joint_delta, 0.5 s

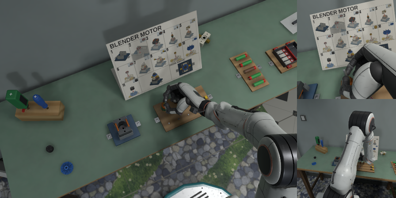R joints 28 28 125 -54 -47 101, 636 -74 890, 30 64 -71, 91 -42 0, 0, tips 24 52 154, 26 76 156, 9 62 103, -14 57 92, -30 55 83. Torso joints 527. Base. Camera 299 199 1928, 34 -20 -92, -49 -87 0

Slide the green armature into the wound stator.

Rt501509496i502490495m500500492r500501492l501502493 B500500500
